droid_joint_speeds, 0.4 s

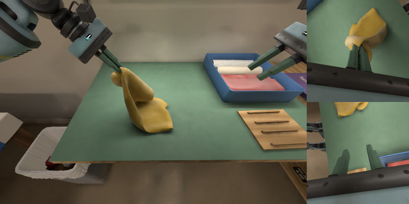R joints 119 62 -59 91 118 -96 -54, 522 -314 222, 4 58 -81, 100 0 5, 40. L joints 127 40 -72 92 115 -80 -80, 550 112 215, 0 -60 -80, -71 56 -42, 3. Torso joints 315. Base. Head 0 48. Camera 222 0 414, 67 0 -74, 0 -100 0

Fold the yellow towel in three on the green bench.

[-0.01, 0.00, 0.00, 0.00, 0.00, 0.01, 0.00, 0.64, -0.21, 0.28, -0.03, 0.11, 0.00, 0.10, -0.26, 0.96, 0.004, 0.000, 0.000, 0.000, 0.00, 0.00]
